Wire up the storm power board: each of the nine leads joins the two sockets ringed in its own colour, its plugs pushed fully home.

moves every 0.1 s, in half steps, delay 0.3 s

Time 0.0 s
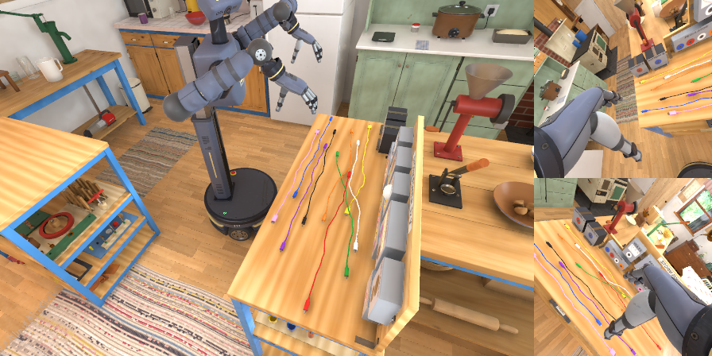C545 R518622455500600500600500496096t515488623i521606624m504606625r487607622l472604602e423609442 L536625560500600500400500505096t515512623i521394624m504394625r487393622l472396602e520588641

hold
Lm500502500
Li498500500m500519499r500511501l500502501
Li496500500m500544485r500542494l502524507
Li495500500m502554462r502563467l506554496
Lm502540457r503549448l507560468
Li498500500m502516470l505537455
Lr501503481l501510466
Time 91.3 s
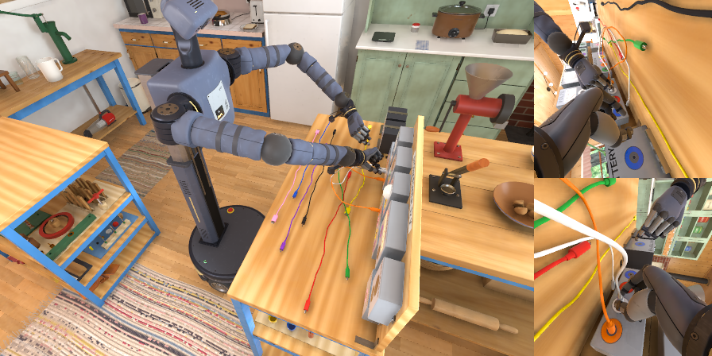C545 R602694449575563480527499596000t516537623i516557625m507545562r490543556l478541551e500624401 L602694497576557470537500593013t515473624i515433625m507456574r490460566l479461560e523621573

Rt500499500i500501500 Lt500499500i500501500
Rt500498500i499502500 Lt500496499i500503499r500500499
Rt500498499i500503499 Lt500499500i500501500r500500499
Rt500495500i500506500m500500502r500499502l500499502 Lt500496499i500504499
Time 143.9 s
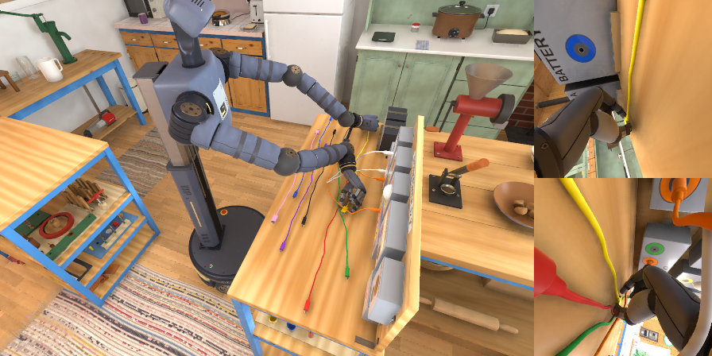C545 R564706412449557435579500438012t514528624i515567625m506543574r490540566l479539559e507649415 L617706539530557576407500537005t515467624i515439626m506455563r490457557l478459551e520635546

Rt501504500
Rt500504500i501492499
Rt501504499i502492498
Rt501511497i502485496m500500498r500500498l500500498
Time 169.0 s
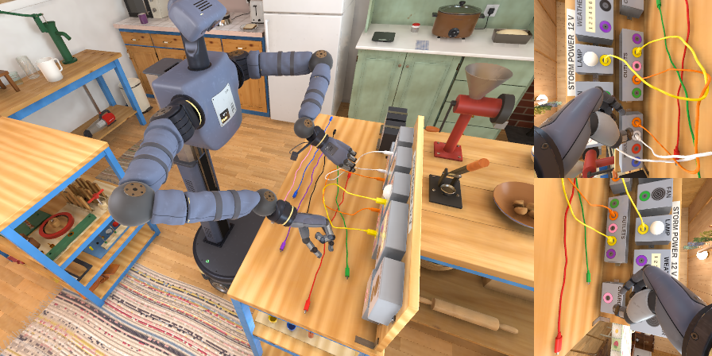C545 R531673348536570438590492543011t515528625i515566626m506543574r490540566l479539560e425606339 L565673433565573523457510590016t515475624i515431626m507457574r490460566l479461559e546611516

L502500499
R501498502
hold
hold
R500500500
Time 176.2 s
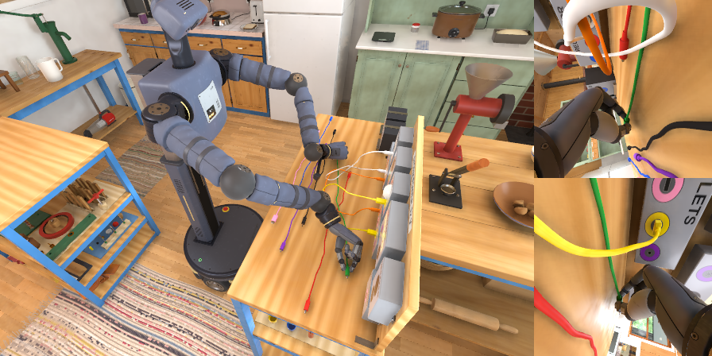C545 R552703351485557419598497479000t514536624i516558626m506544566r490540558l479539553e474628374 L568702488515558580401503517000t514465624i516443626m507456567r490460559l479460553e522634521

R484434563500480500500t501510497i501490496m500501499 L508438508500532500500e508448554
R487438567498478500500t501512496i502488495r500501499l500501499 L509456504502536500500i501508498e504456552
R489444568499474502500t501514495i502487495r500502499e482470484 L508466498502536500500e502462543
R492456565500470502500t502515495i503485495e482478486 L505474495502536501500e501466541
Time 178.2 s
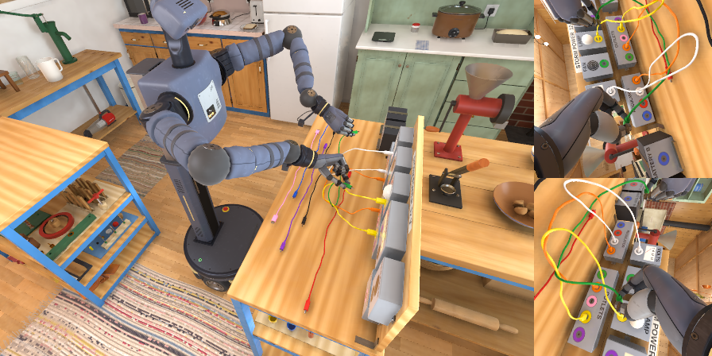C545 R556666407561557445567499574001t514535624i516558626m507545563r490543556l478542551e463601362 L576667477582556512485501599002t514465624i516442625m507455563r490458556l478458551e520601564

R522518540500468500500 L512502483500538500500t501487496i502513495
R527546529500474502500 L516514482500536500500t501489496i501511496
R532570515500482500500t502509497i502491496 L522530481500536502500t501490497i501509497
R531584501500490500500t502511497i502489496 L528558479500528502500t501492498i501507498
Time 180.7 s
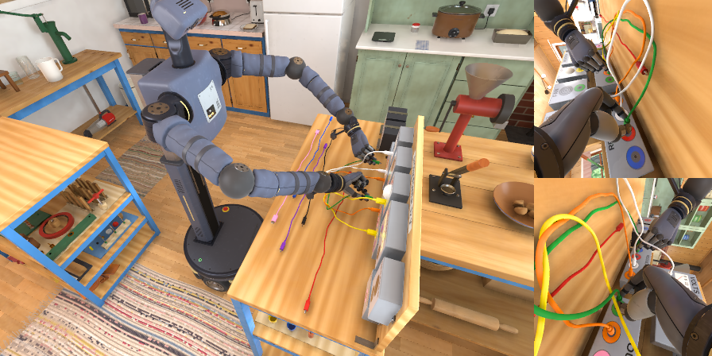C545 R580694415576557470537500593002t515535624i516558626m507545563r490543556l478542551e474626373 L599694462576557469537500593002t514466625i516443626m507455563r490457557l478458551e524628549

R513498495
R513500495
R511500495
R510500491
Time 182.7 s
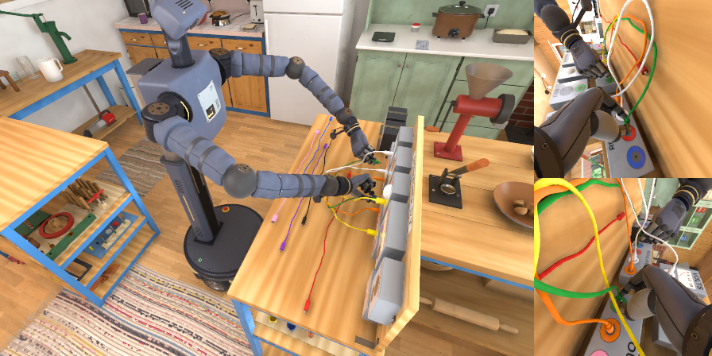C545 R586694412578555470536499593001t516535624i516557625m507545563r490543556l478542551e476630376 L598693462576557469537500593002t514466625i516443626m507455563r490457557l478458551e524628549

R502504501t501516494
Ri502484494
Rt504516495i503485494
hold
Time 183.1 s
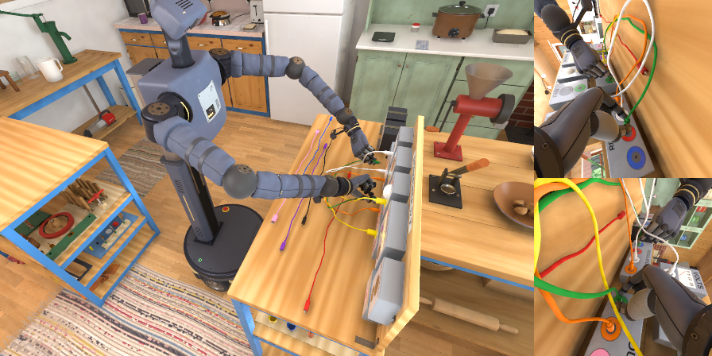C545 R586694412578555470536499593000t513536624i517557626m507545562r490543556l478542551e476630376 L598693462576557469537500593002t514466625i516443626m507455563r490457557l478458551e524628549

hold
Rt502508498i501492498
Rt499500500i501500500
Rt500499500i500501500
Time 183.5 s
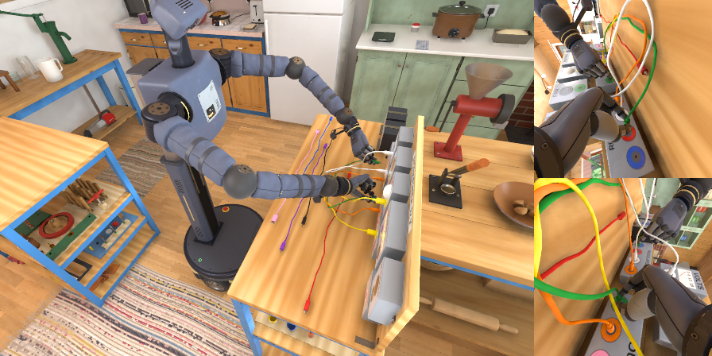C545 R586694412578555470536499593001t513535624i517557626m507545562r490543556l478542551e476630376 L598694462576557469537500593002t514466625i516443626m507455563r490457557l478458551e524628549

Rt500497500i500503500
Rt500497500i499503500
Rt501494500i499507500m500499503r500499502l500499501
Rt501496500m500498507r500500504l501497503
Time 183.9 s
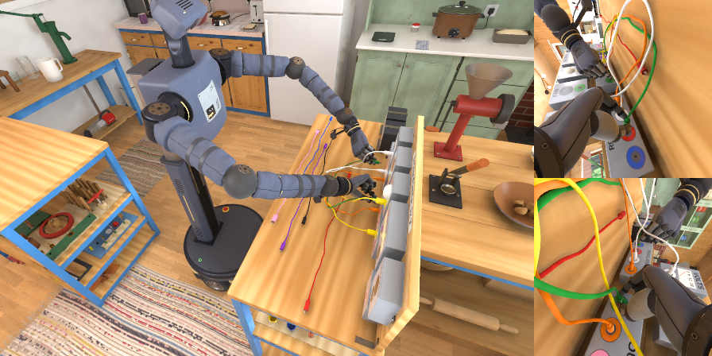C545 R586694412578555470536500593003t513533624i517559626m507545562r490543556l478542551e476631376 L599694462576557469537500593002t514466625i516443626m507455563r490457557l478458551e524628549

Ri498504500m500498507r500499504l501498505
Rt501499500m500500506r500497504
Ri499500499m500501505r500498504l500500502
Rr500499505l500500502
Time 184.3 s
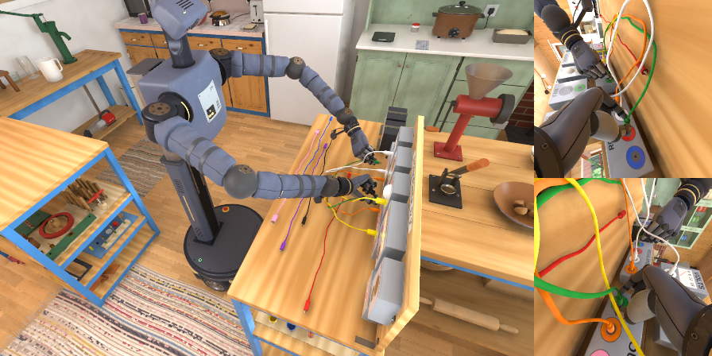C545 R587694412578554470536500593011t514528624i516566626m507543567r490542559l479539553e476631376 L599694462576557469537500593002t514466625i516443626m507455563r490457557l478458551e524628549

Rr500501503
R498500500m499500501r500500502l500500502
R496502501r500500501
R494502501498502499500l500500502
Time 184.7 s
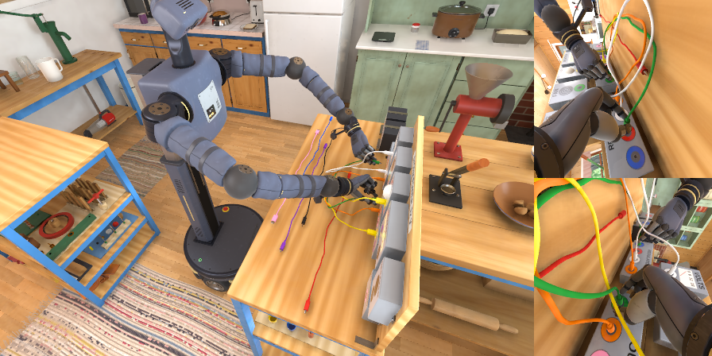C545 R587694412578555470536500593012t515528624i515566625m507544573r490540564l478539557e476631376 L599694462576557469537500593002t514466625i516443626m507455563r490457557l478458551e524628549

R493502504
R495502503500500498500
R498502500500500498500
Rl501500500
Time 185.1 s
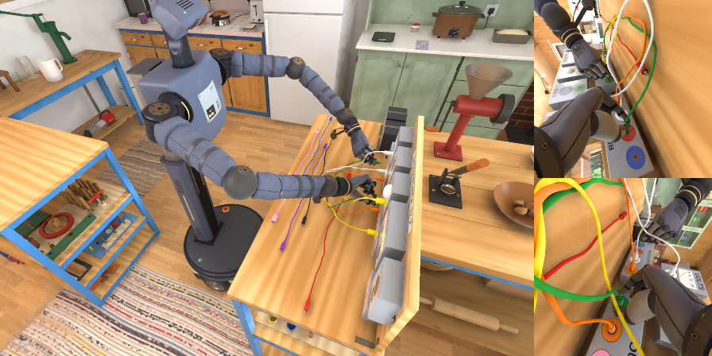C545 R586695412578554469537500593012t515528624i515566625m506544574r490540566l478539559e475631376 L599694462576557469537500593002t514466625i516443626m507455563r490457557l478458551e524628549

hold
hold
R500496498501498504500t500505500i500497500
R500494498503496505500
R500494498503496503500t500505500i500496500
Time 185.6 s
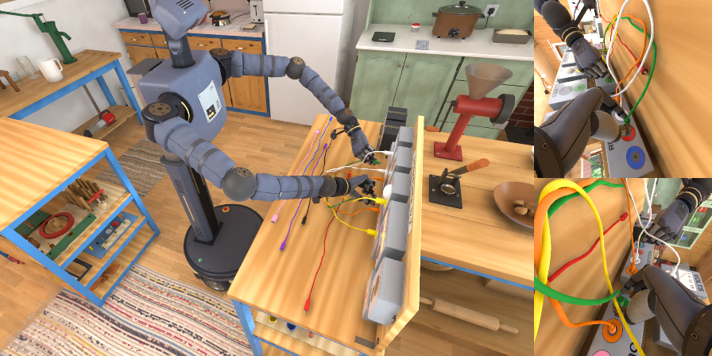C545 R585695412579553468537500593012t515528624i515566625m506544574r490540566l479539559e475632376 L599694462576557469537500593002t514466625i516443626m507455563r490457557l478458551e524628549

Rt500505500i500496500
Rt500504500i500496500
Rt500505500i500496500
Rt500499500i500496500
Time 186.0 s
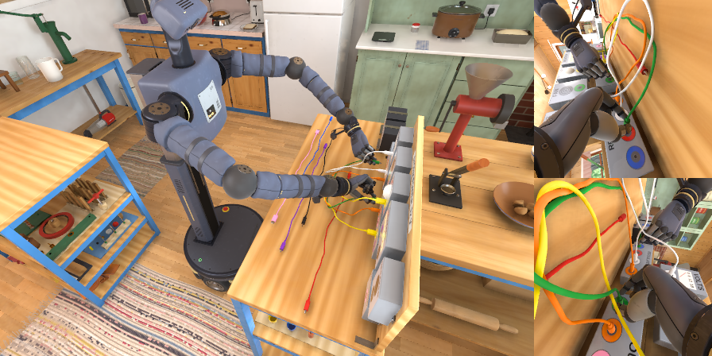C545 R585695412578555471535500594006t515532624i515563625m506543574r490540566l479539559e475630376 L599694462576557469537500593002t514466625i516443626m507455563r490457557l478458551e524628549

Rt501506498i501495498
Rt501513495i502489496m500500497r500500497l500500498
Rt502519493i503485494
Rm500500497r500500497l501500497
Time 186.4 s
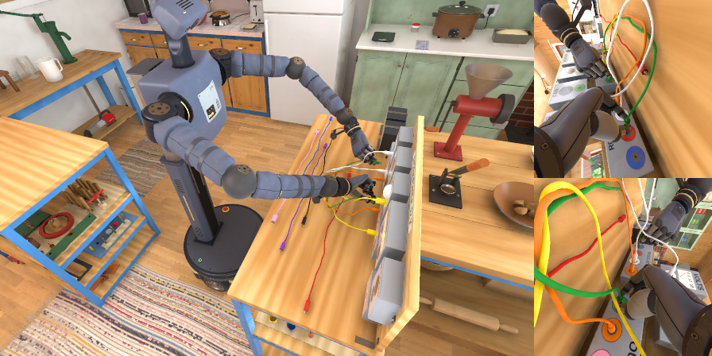C545 R585694412578556471535500594002t515535625i515560626m506544574r490540566l479539559e475630376 L599694462576557469537500593002t514466625i516443626m507455563r490457557l478458551e524628549

Rm500500497r500500497
Rm500500497r500500497l501501498
Rt501511497i501490497m500500497r500500497l500500498
Rt501507498i500494498m500500497r500500497l500500498
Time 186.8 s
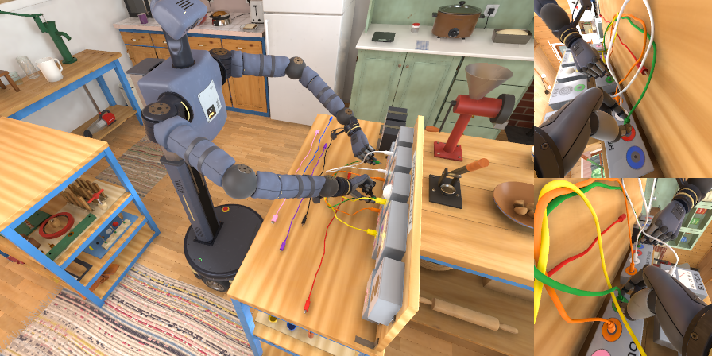C545 R585694412578556471535500594000t515537624i517559625m506544571r490540563l479539557e475630376 L599694462576557469537500593002t514466625i516443626m507455563r490457557l478458551e524628549

R499500502m500500497l500500498
Rt501507498m500500497r500501498l500501498
hold
hold
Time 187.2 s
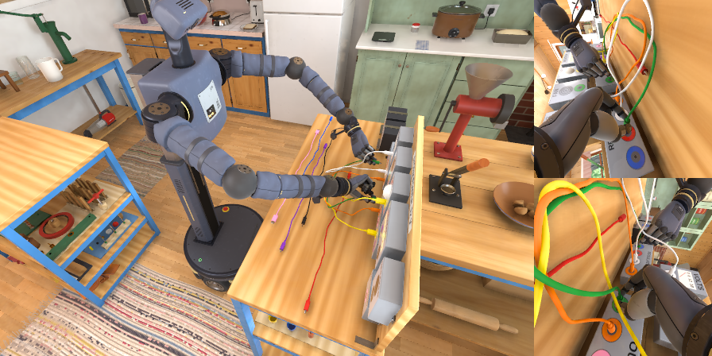C545 R585694412578556471535500594001t515536624i516560625m506544567r490540559l479539554e475630376 L599694462576557469537500593002t514466625i516443626m507455563r490457557l478458551e524628549

R501498498500496502500t502512496i502489496m500501499r499501499l500501499
R503498495500492502500t502516494i503485494
R505498495500492502500r499501499l500501499
R506500492500494502500t501517494i502483494m500500499r500501499
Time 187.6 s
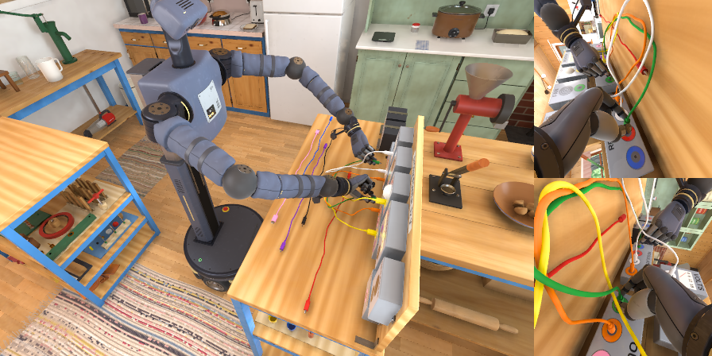C545 R585695412578556471535500594001t515536624i516560625m506544564r490541558l479540552e475630376 L599694462576557469537500593002t514466625i516443626m507455563r490457557l478458551e524628549

Rt501520492i502480492
Rt502524490i504476489r500501499
R507500496500500500500t502527488i505473487
Rt503530486i506470485
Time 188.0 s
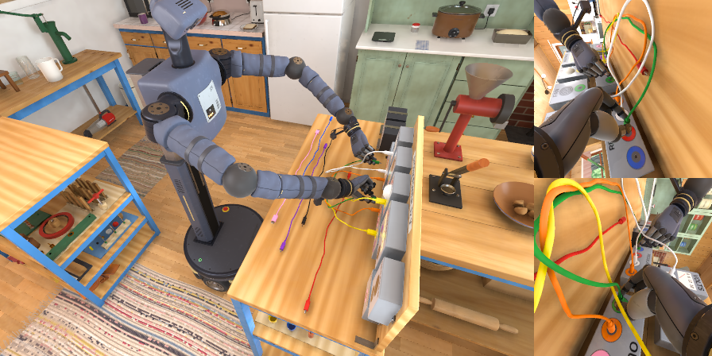C545 R585694412578557476529500596000t516537624i516559625m506545563r490542556l478542551e476629376 L598693462576557469537500593002t514466625i516443626m507455563r490457557l478458551e524628549

Rt504533483i507468483
Rt503533483
R509500494500498502500
R512498491500494502500t503532484
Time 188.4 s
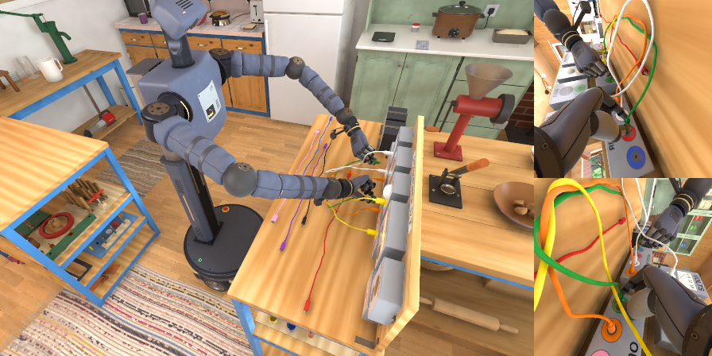C545 R585694412578557476529500596000t516538624i516559625m506545563r490543556l478542551e476629376 L598693462576557469537500593002t514466625i516443626m507455563r490457557l478458551e524628549

R516498488
R518500488500498500500
hold
hold
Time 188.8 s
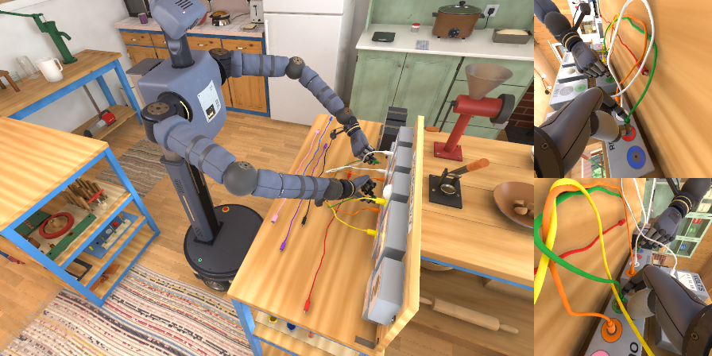C545 R586694411578558479526500597000t517538624i516559625m506545563r490543556l478542551e476628377 L598693462576557469537500593002t514466625i516443626m507455563r490457557l478458551e524628549

hold
R518500488500500500500
R519500485
Rt500531484i507467482
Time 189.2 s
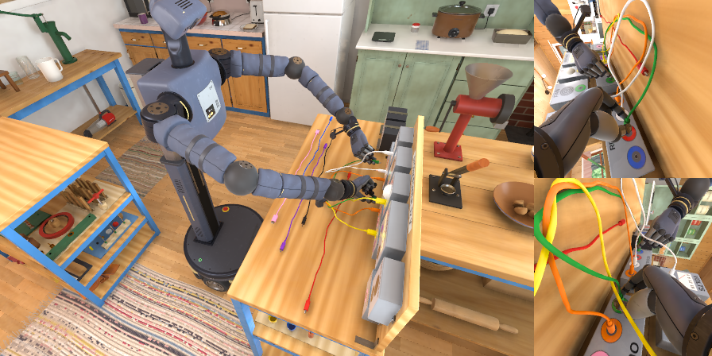C545 R586694411578559480525500597000t518538624i516559625m506545563r490543556l478542551e477628377 L598693462576557469537500593002t514466625i516443626m507455563r490457557l478458551e524628549

hold
hold
R506500492
R502500498t499531484
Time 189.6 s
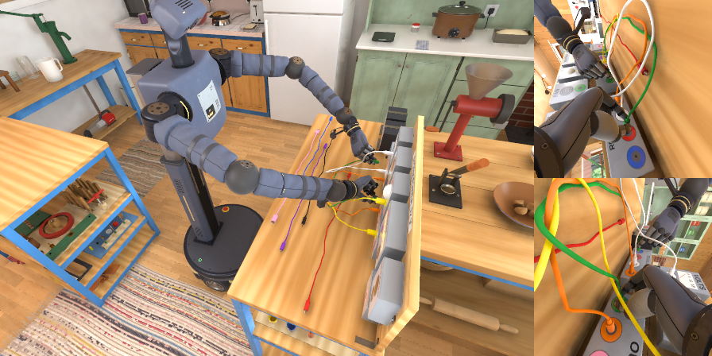C545 R587694411578559481524499597000t518538623i516559625m506545563r490543556l478542551e478628378 L598693462576557469537500593002t514466625i516443626m507455563r490457557l478458551e524628549

R498500500
R495500503500500500500
hold
hold
Rt499524489i505474487
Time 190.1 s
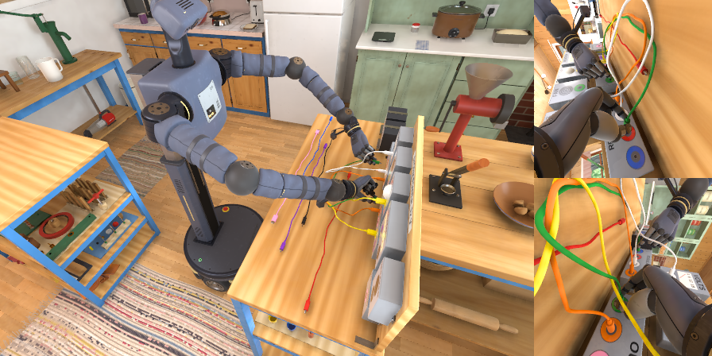C545 R587694411578559481525499597000t517538624i516559625m506545563r490543556l478542551e477628377 L599694462576557469537500593002t514466625i516443626m507455563r490457557l478458551e524628549

Rt500509497i502491497
Rt500499500i500501500
Rt500498500i499502500
Rt500498500i499503500
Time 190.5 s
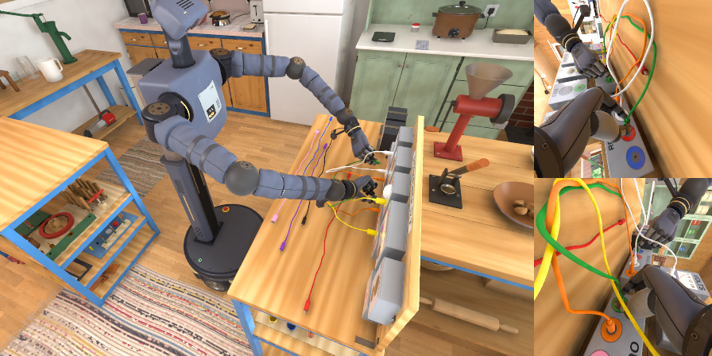C545 R587694411578559481525499597000t516538624i516559625m506545563r490543556l478542551e477628377 L599694462576557469537500593002t514466625i516443626m507455563r490457557l478458551e524628549

R498498500t500497500i499504500
Rt500493500i500505500m500498503r500500503l500499501
Rt499493500i500502500m500499507r500499504l501498505
Rt499496500m500500505r500498507l500499504
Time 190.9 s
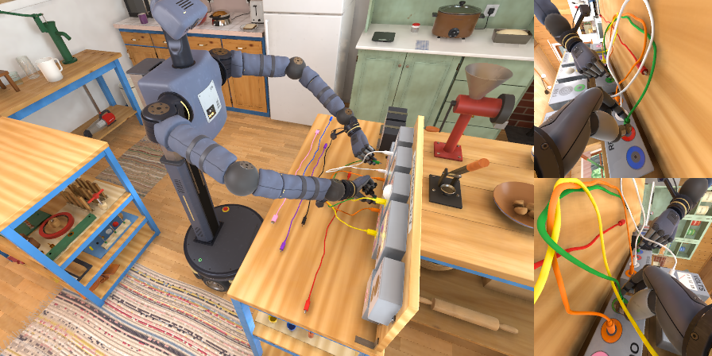C545 R586694412578559481524499597004t516534624i515562625m506545563r490543556l478542551e477628377 L599694462576557469537500593002t514466625i516443626m507455563r490457557l478458551e524628549

Rm500500503r500499504l500499503
R496498501m500500502r500501503l500500502 L497498503
R474492510m500500502r500500502 L474492512
R449484520m500500502r500500502l501500502 L450482522
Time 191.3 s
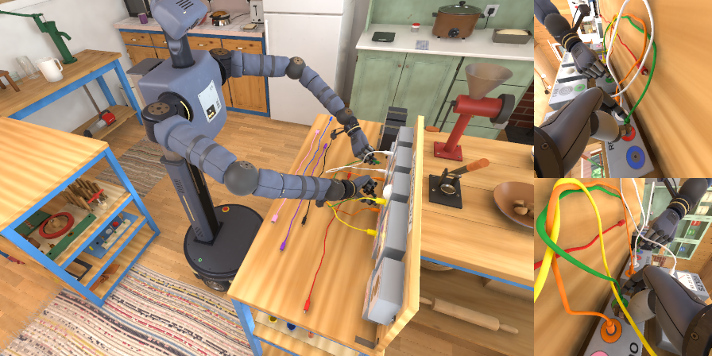C545 R586694412578559481524499597012t515528624i515566625m506544568r490541562l478540555e477628377 L599694462576557469537500593002t514466625i516443626m507455563r490457557l478458551e524628549

R431466528m500500502 L433462528
R423450532m500500502r500499501l500500502 L429442529
R427438529m500500502r500499501 L436426525t502489497i502511497
R434430525m500500502r500499501 L447418518t502488496i502512496r500500499
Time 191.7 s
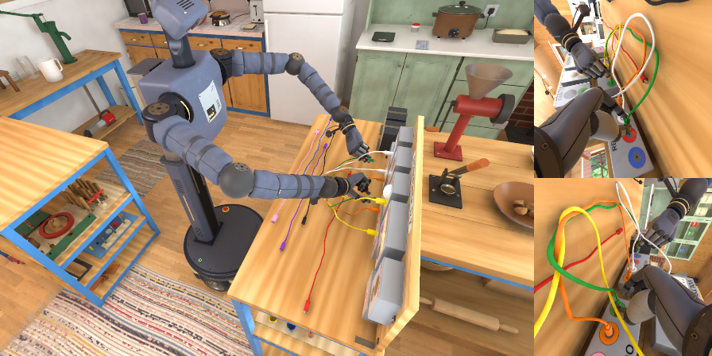C545 R579692414578559481524499597011t515528624i515566625m506543571r490541564l479540558e474625373 L592691465576557469537500593002t514466625i516443626m507455563r490457557l478458551e523626555

R437424523m500500502l501499501 L451416503t502486495i503514495
R440426514m500501502e472414486 L451422485t502484495i503516494
R445436484500504500500e458428479 L457444448t502483494i503517493
R451450450500506500500 L465468418t501488497i501512496m500500499
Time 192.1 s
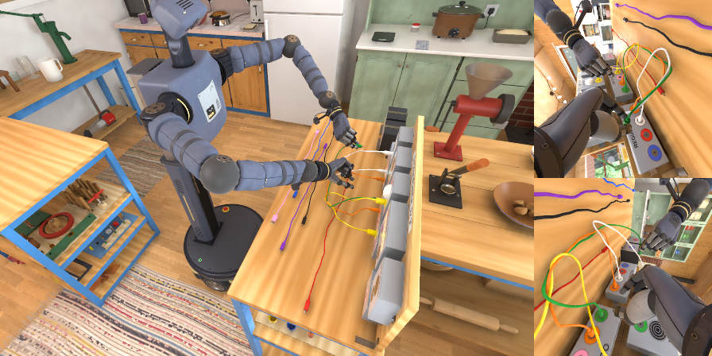C545 R564678420579559481524499597011t515528624i515566625m506543573r490540566l478540559e467612364 L579675470576557469537500593001t515465625i516443626m507455563r490457556l478458551e519611568

R463470420500508500500 L471482400t501491497i500509497
R472482404500510500500 L474486395
R475486401498510500500 L472486398m500500501
R476484405498508499500 L471484402
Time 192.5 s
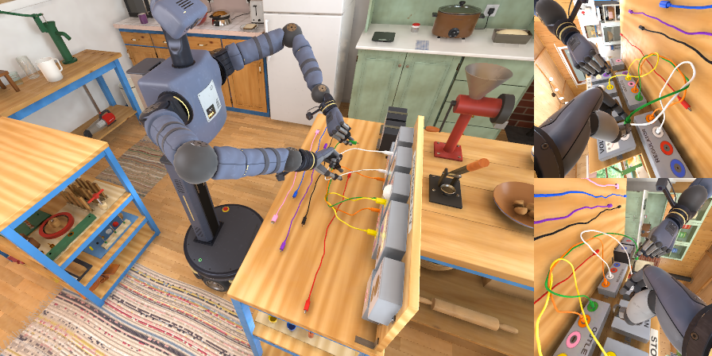C545 R552665415578558478527499596012t515528624i515565625m506544574r490540566l479539560e457597359 L570664457576557469537500593002t515466625i517443626m507455563r490457556l478458551e520599562

R485484407500508498500 L480486404
R499490408500510498500 L494490405
R532502425 L528502424
R560514449 L558512448
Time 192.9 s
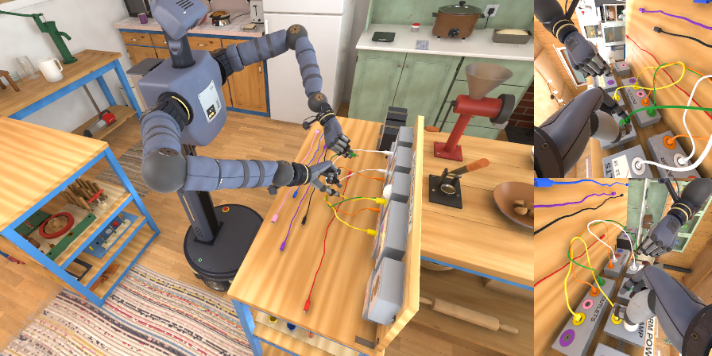C545 R547662393577558473534500594012t515528624i515565625m506544574r490540566l479539560e442595352 L564662435576557469537500593002t515466624i516443626m507455563r490457556l478458551e524595543

R569516472 L569518470t501488497i501511496
R560514482 L561516480t501489497
R544510486 L546510485t501490498i502510497
R530508487 L530506487t501490497
